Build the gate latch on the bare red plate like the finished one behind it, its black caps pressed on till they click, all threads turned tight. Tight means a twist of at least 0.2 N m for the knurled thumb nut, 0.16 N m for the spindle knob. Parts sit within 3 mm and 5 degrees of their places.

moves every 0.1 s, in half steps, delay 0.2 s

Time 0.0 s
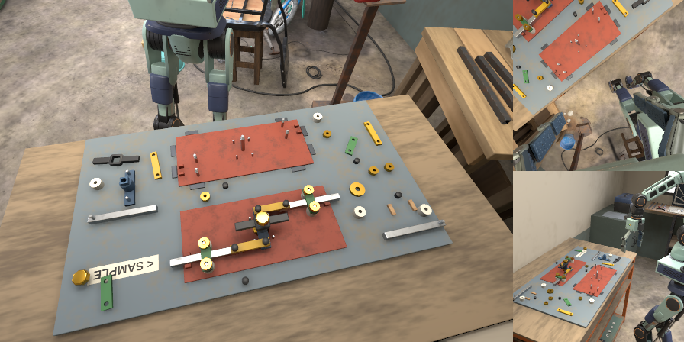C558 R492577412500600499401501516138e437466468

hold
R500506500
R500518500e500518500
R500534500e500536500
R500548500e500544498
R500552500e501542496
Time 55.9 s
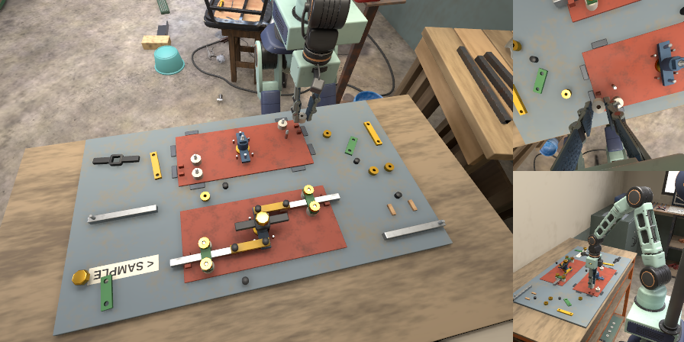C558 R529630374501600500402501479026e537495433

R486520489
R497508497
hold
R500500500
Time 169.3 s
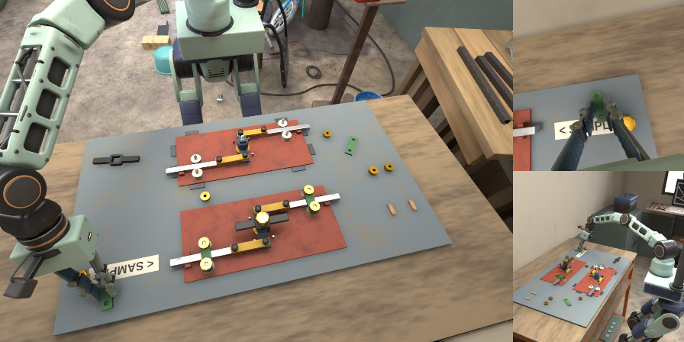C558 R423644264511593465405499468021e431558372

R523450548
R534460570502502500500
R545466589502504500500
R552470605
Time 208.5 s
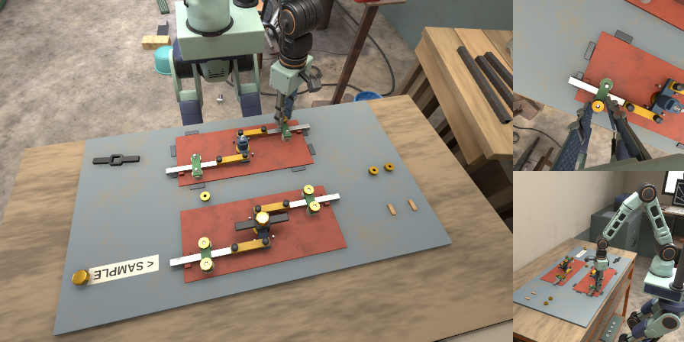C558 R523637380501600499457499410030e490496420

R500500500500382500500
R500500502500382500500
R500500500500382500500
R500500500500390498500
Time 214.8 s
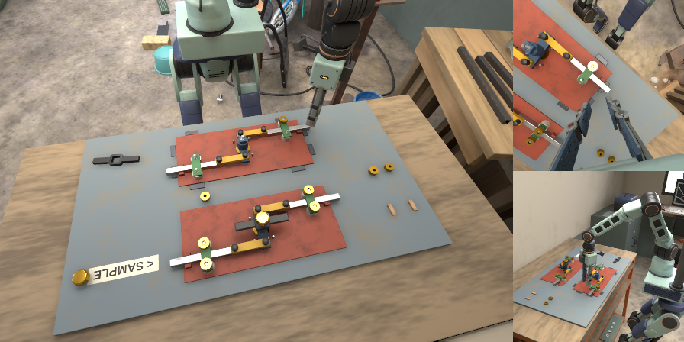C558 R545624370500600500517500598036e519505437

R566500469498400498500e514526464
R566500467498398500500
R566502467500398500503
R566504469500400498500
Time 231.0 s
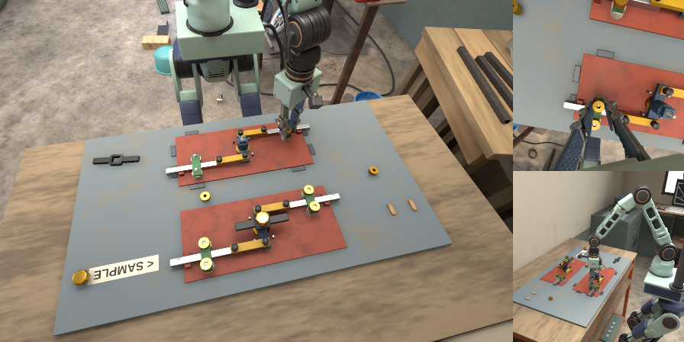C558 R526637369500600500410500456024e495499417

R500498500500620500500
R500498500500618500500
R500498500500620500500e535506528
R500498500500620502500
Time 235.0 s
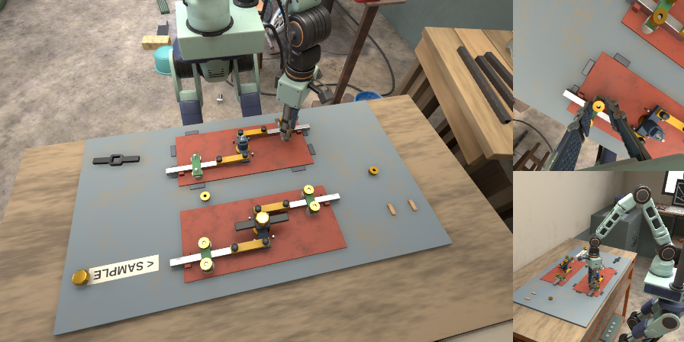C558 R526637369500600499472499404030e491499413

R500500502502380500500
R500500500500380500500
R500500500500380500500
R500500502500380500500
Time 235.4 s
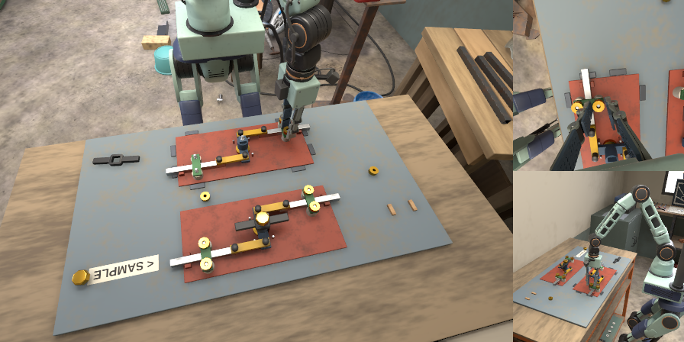C558 R526637369500600499557499418030e485500409

R500500500500380498500
R498500502500380498500
R498500500500380500500
R500500500500382500500
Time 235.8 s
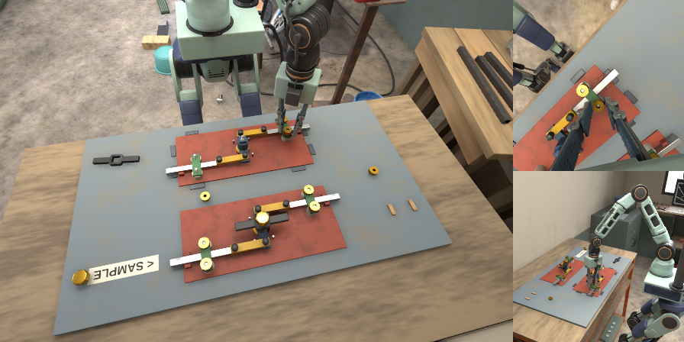C558 R525637370501600499600499506030e478501404

R500502500500382500500
R498502500500388500500
R500500500500428500500
hold
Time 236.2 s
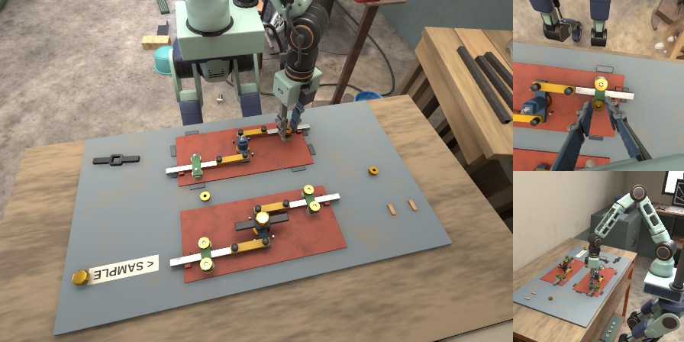C558 R525637370500600499568500573030e471504399

hold
hold
R500500500500536500483
R500500500500574500500
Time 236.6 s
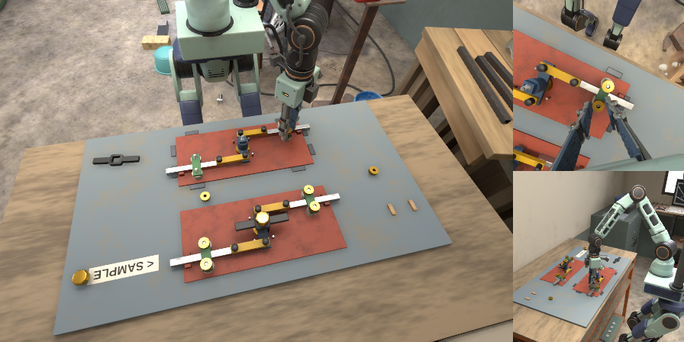C558 R525637370500600499562501578030e470505398

R502500500500600500500
R502500500500614500500
R502500500500618500500
R502500500500622500500
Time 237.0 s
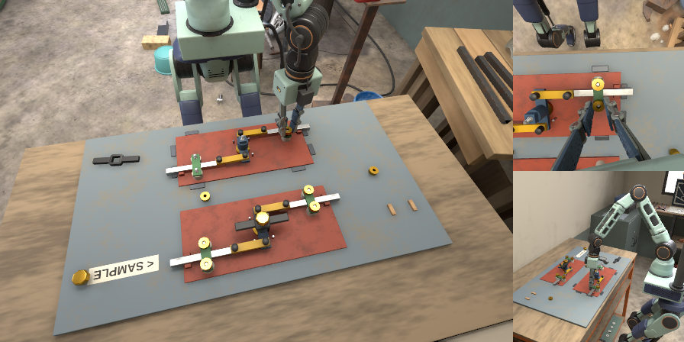C558 R525637370500600499597500524024e476502402

R502500500500620500500
R502500498500618500500
R500500498500620500500
R500500498500620500500
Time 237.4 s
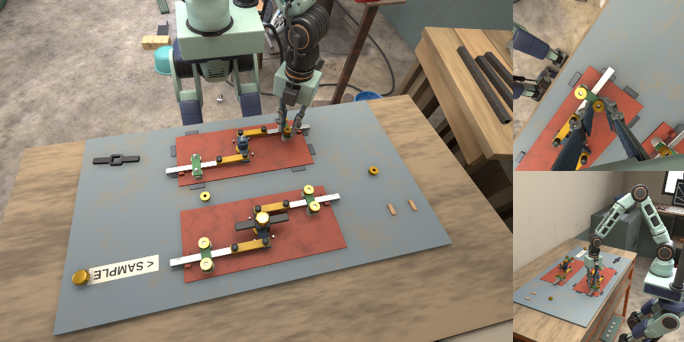C558 R526637370501600500572499430024e482500407

R500500498500620502500
R500500498500620502500
R500500498500620500500
R500500498500618500500
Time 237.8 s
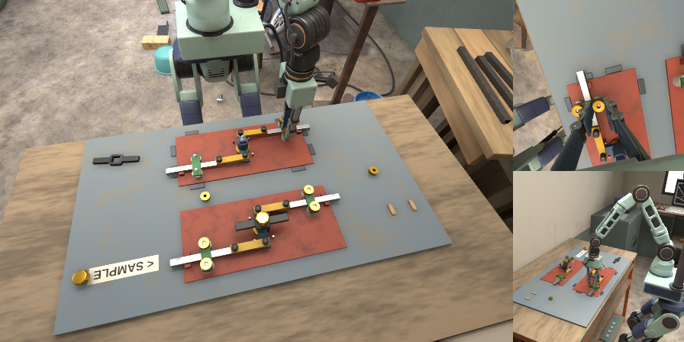C558 R526637370501600499490499401024e488499411

R500500498500620500500
R500500498500620500500
R500500498500622500500
R500500498500622500500
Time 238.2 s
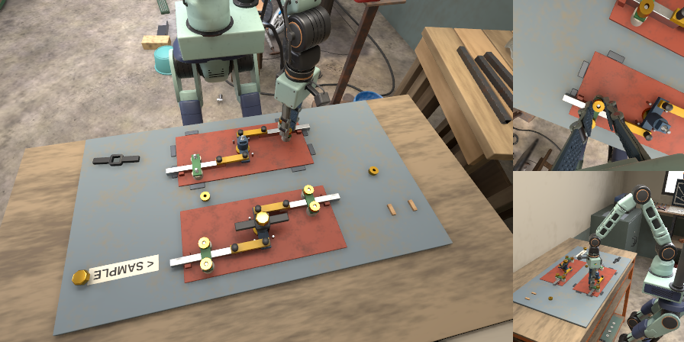C558 R526637369501600499423500437024e494499416

R500500498500620500500
R500500498500620500500
R500500500500620500500
R500500500500620500500e535506526
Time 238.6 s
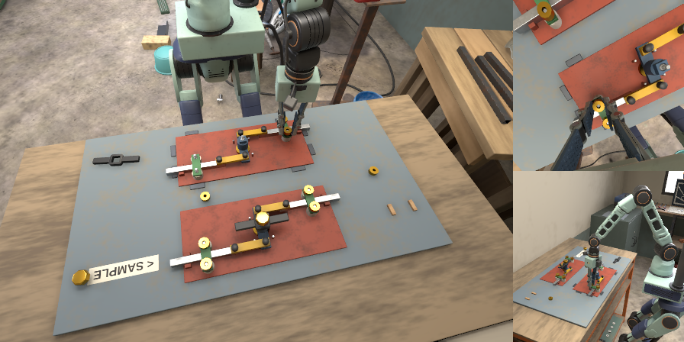C558 R525637369501600499402501521024e500500420

R500500500500620500500
R500498500500618500500
R500498500500620502500
R500498498500620502500
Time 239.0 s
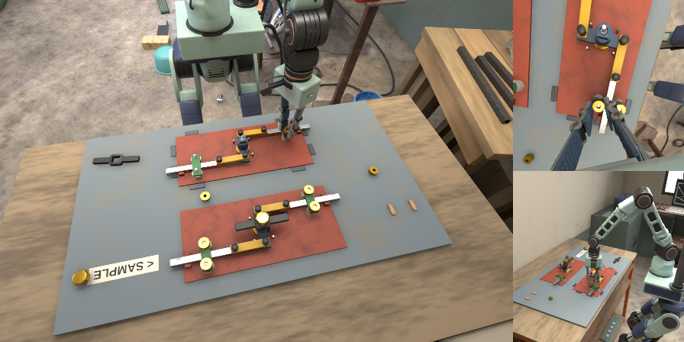C558 R525637370501600499466501594024e507501425

R500498498500620500500
R502498498500622500500
R502498498500622500500
R502498498500618500500
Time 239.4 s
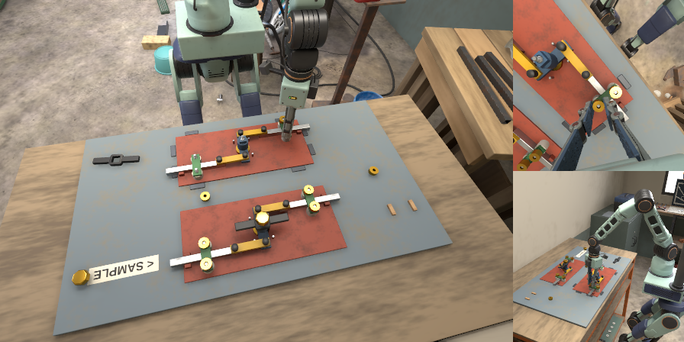C558 R525637370501600499543500590024e514504430

R502498498500618500500
R502498498500612500500e545530530
R503498496500570500500
R503498496500526500500
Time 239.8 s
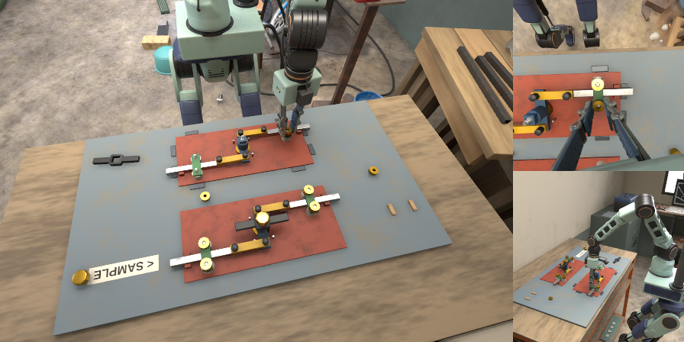C558 R525638370501600500597500525024e523509436

hold
hold
R500498498498478500510
R500498498498454500506
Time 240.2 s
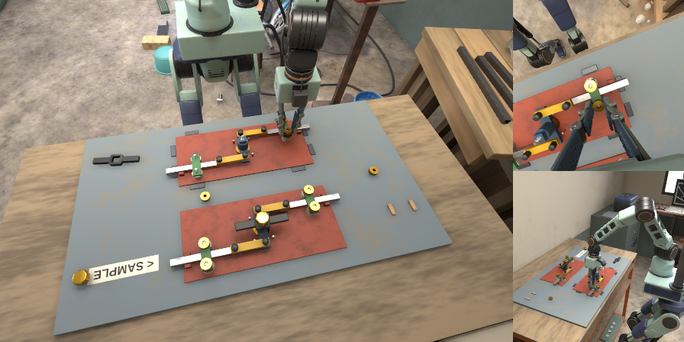C558 R525638370500600500599500513024e525510437

R500500500500422500500
R498502500500396500500
R498500502500382500500
R498500502500380500500
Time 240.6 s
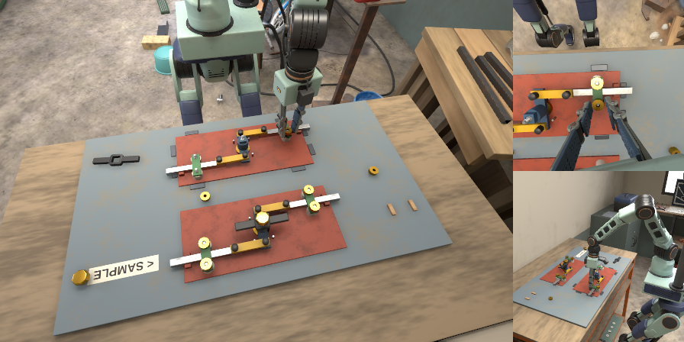C558 R526637369501600499578500562030e519507433

R500500500500382500500
R500500500500384500500
R500500500500382500500
R498500500500382500500e473490480
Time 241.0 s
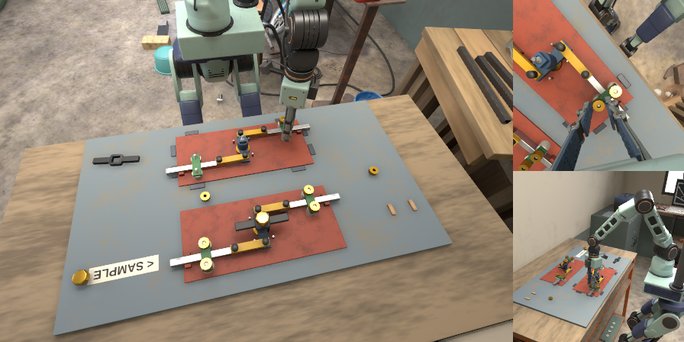C558 R525637369501600499501501600030e511503428

R500500498500380500500
R500500500500382500500
R500500500500382500500
R500500500500384500500
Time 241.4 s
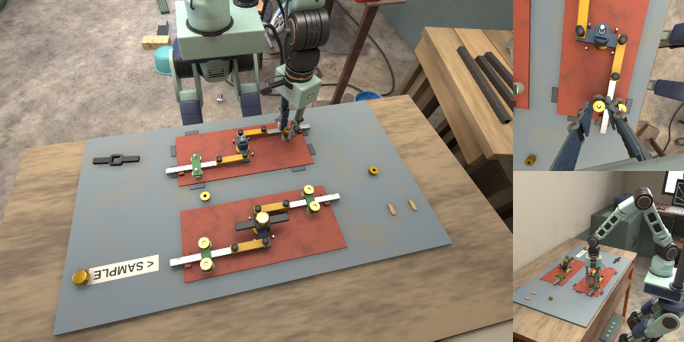C558 R525637369500600499423501563030e505500423

R502500500500382500500
R502500500500382500500
R500500500500380500500
R500500500502382500500
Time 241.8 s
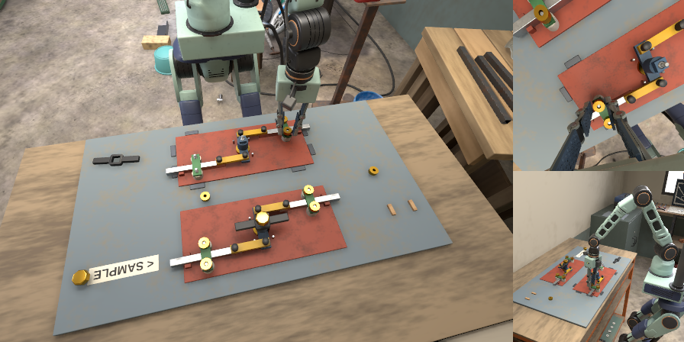C558 R526637369500600499402500481030e499499419

R500500500502384500500
R500500502500382500500
R500500502500380500500
R500500502500380500500
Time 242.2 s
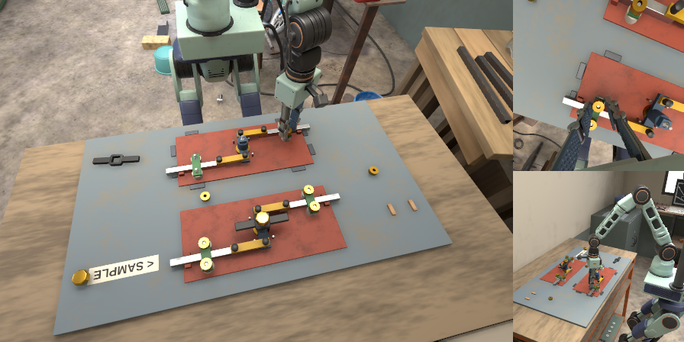C558 R526637369500600499452499412030e493499414

R500502500500380500500
R500500502500384500500e477504483
R500500502502382500500
R500500500502390500500
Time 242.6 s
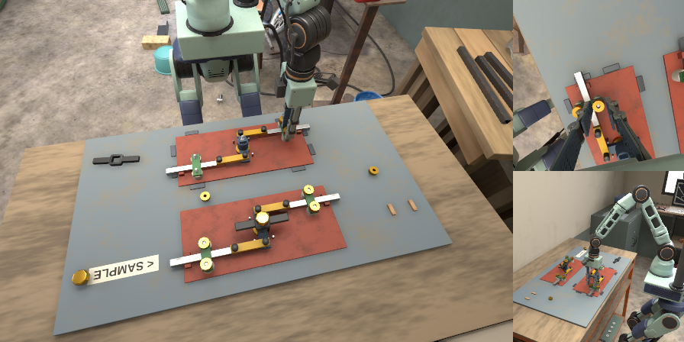C558 R526637370500600499549499413030e487499410

R500500498500432498500
R500500500500476498500
hold
R500500500
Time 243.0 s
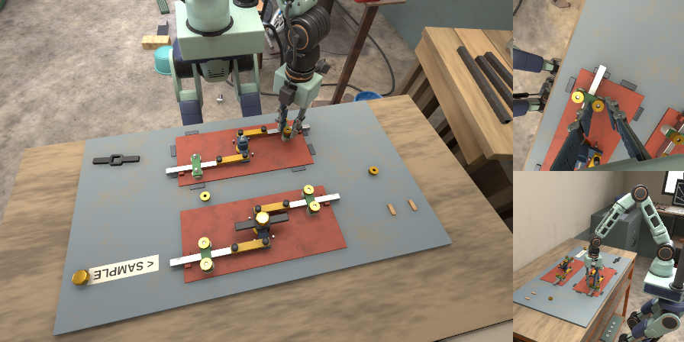C558 R526637370501600500580499440030e483500407

R500500500500504500479
R500500500500520500500
R500500500500544500500
R500500500500576500500
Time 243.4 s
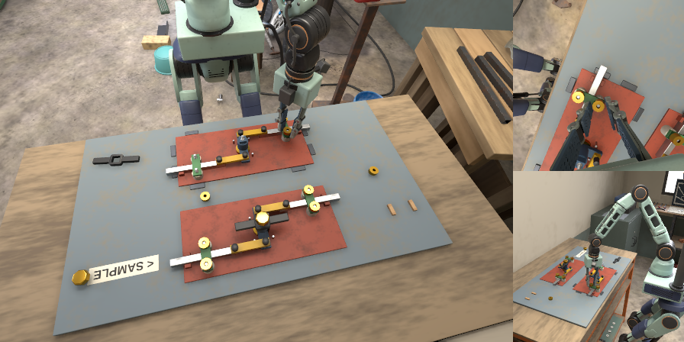C558 R526637370501600500573499432030e483500407

R502500500500604502500
R502500498500616502500
R500500498500620500500
R500500498500618500500
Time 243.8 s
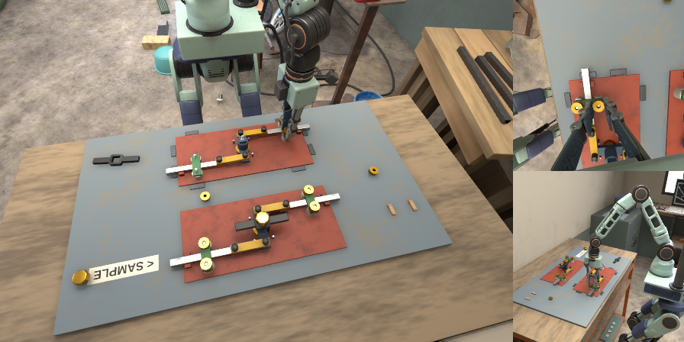C558 R526637370500600500517500401023e488499411

R500500498500620500500
R500500498500618500500
R500500498500618500500
R500500498500620502500e535502526
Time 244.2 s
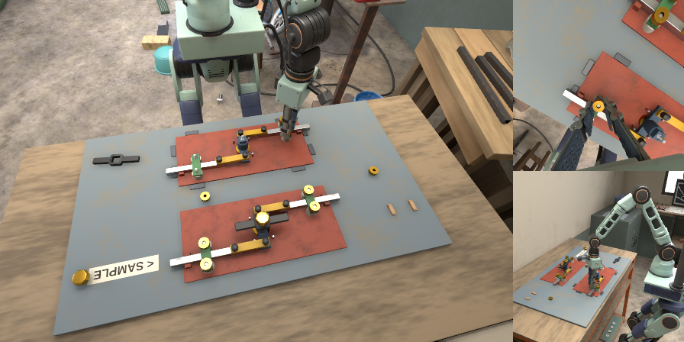C558 R526638369501600500426500433022e494499415

R500500498500618502500
R500500498500618500500
R500500498500620500500
R500500498500618502500
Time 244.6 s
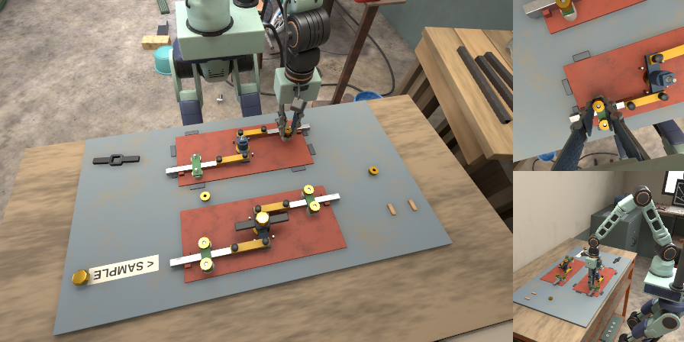C558 R525638369501600500400501504022e500500420

R500500498500618502500
R500500498500618502500
R500500498500618500500
R500498498500618500500
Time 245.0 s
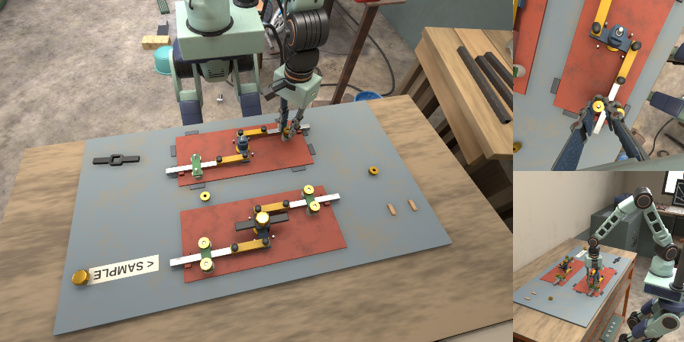C558 R525638370501600500441501580022e507501424

R500498498500618500500
R500498498500618500500e541518529
R500498498500610500500
R502498498500570502500
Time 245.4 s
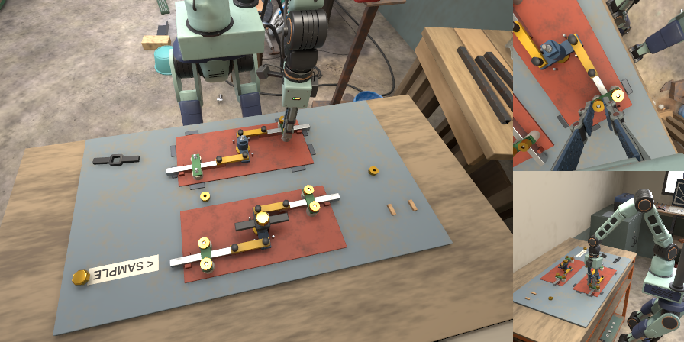C558 R525638370501600499524500597022e514504430

R500498498500526502500
R500498498500504500500
hold
hold
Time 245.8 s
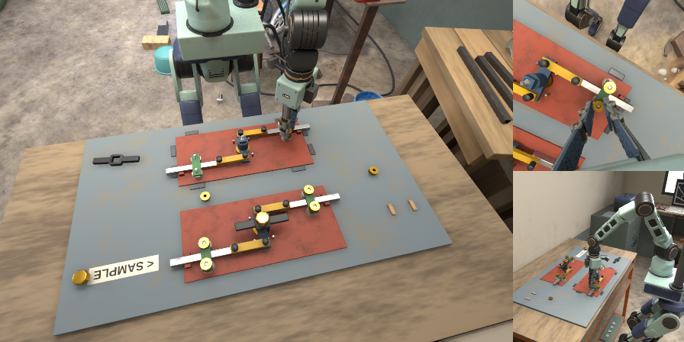C558 R525638370500600499554500584022e517505432

R500498498500532500500
R502498498500562500500
R502498498500548500500
R500498498500518500500
hold
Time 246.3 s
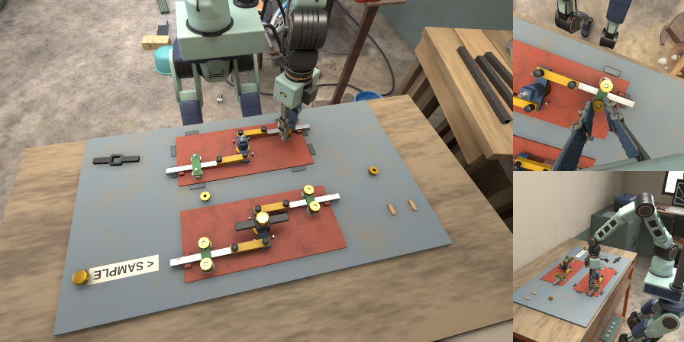C558 R525638370500600499574500567022e520507434

hold
R500498498500476500510
R500498498500446500508
R500500500500414500500
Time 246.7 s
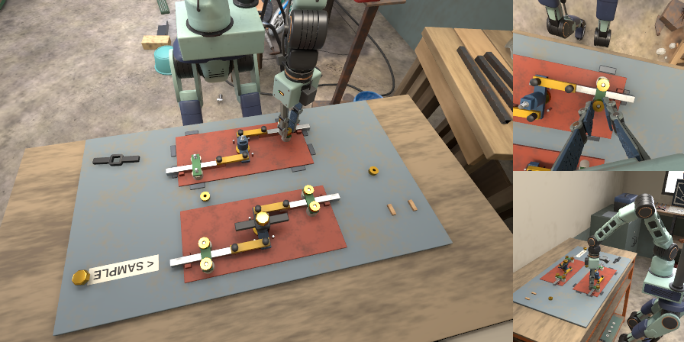C558 R525638370500600499572500569024e519507434

R500502502500392500500
R498500500500382500500
R498500500500380500500
R500500500500380500500
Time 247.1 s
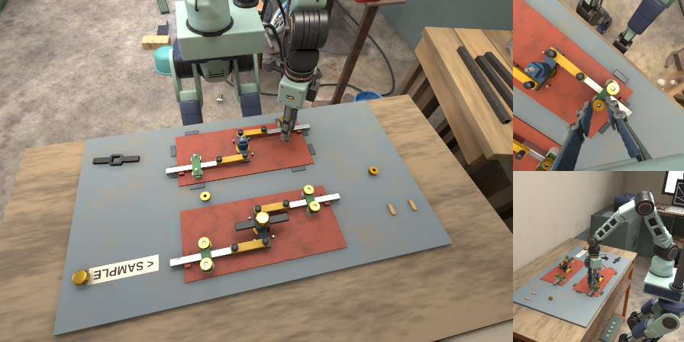C558 R525638370500600499518501598030e513503429

R500500500500390500500
R500500500500432500500
R500500500500474500500
hold
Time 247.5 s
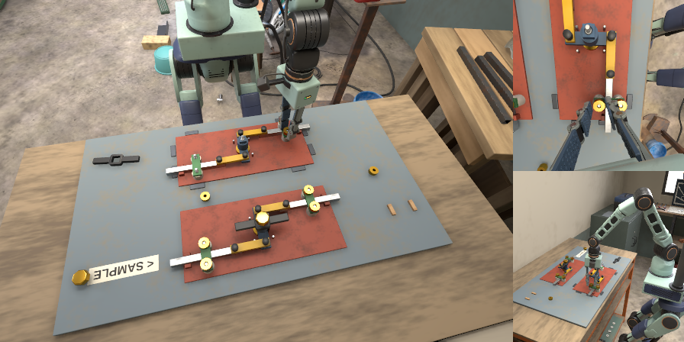C558 R525638369500600499439501580030e506501424

hold
R500500500500518500478
R500500500500536500500
R500500500502560500500
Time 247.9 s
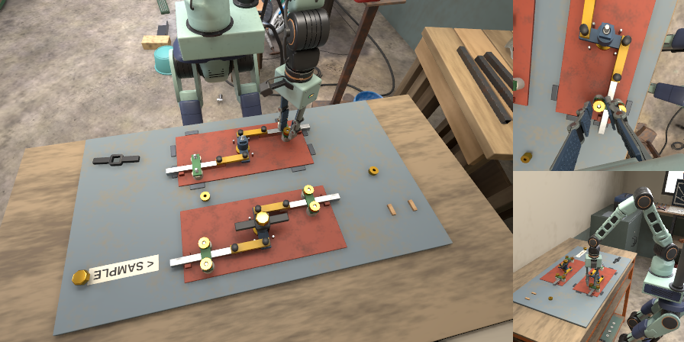C558 R525638369500600499436501577030e507501425

R500500500500582500500
R500500500500592500500
R500500502500586500500
R500500500500554500500
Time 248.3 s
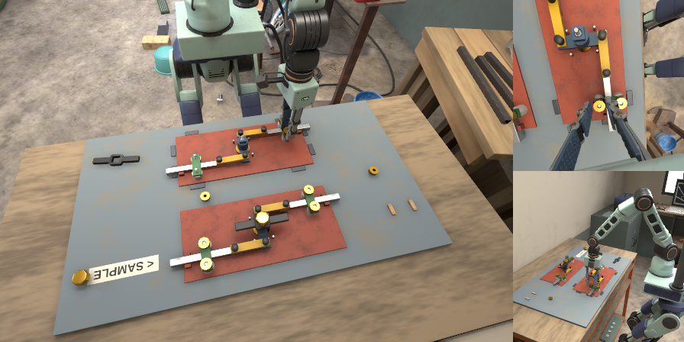C558 R525638369500600499481501598030e511503427

R502500498500518500500
hold
hold
hold
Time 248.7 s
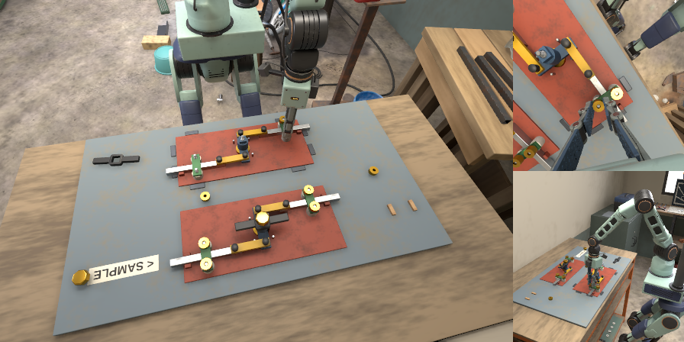C558 R525638370500600500514500599022e513503429

hold
R500500498500500500510
R500500498500500500507
hold
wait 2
